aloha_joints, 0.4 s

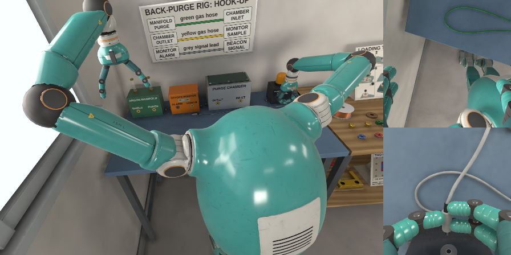R joints 89 95 -90 94 100 -68 -61, 459 -488 42, 5 -3 -100, 22 98 -1, 3, tips 0 -11 129, 12 8 130, -12 10 130. L joints 28 135 23 98 -37 112 -58, 280 339 426, 0 0 -100, 0 -100 0, 126, tips 0 75 145, 12 -74 147, -12 -74 147. Torso joints 458. Base. Camera -389 262 723, 77 -15 -62, -28 -96 -10
[0.492, 2.348, 0.406, 1.713, -0.641, 1.951, -1.011, 1.00, 0.000, 0.075, 0.145, 0.012, -0.074, 0.147, -0.012, -0.074, 0.147, 1.552, 1.654, -1.567, 1.633, 1.746, -1.193, -1.062, 0.03, 0.000, -0.011, 0.129, 0.012, 0.008, 0.130, -0.012, 0.010, 0.130, 0.458, 0.000, 0.000, 0.000]

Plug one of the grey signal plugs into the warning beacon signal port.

[0.492, 2.349, 0.406, 1.713, -0.641, 1.951, -1.012, 1.00, 0.000, 0.075, 0.145, 0.012, -0.074, 0.147, -0.012, -0.074, 0.147, 1.553, 1.642, -1.562, 1.613, 1.751, -1.201, -1.072, 0.00, 0.000, 0.006, 0.116, 0.012, -0.005, 0.122, -0.012, -0.006, 0.121, 0.458, 0.000, 0.000, 0.000]
